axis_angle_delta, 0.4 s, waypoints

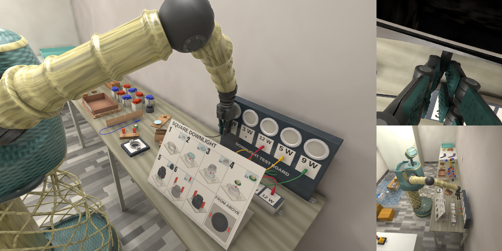R 850 -299 147, 14 1 -99, 8 -100 0, 11. Base. Camera 204 -852 685, 51 68 -53, 81 -58 4

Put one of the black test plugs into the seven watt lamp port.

position: 0.1 0.0 0.4; rotation: 0.09 -1.00 -0.03 5.8; gripper: 0.0
base: 0.0 0.0 0.0
